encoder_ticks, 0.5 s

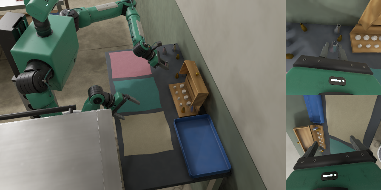R joints 21 14 -8 140 -156 109 -89, 528 -195 993, 68 24 -69, -60 -36 -71, 110. L joints 82 47 -95 116 31 -79 89, 665 225 932, 73 16 -67, 20 -98 -1, 30. Torso joints 608. Base. Camera 751 -1061 2126, -12 65 -75, 99 17 0
2287,2208,1960,3643,277,3286,1031,110,2981,2583,967,3370,2399,1146,3065,30,608,0,0,2048

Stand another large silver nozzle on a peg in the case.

2286,2208,1961,3644,278,3285,1030,110,2981,2395,982,3235,2415,1096,3085,26,609,0,0,2048
